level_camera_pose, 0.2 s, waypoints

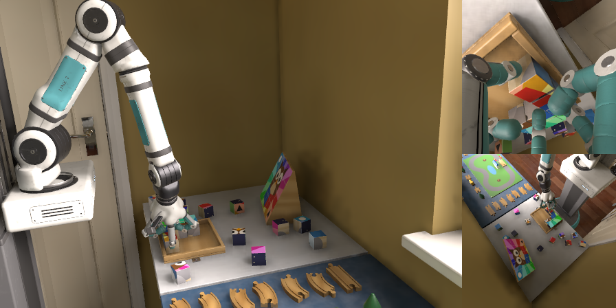R -221 572 1201, -10 91 41, -24 -42 87, 49, tips 0 -44 147, 26 -8 108, 16 21 146, -16 22 147, -25 -8 108. Base. Camera 631, -2 27 96, 100 6 0
R445643550490591541476458587049t500500500i500500500m500500500r500500500l500500500 B500500500

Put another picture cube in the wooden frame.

R444635554490591541475458587050t500498500
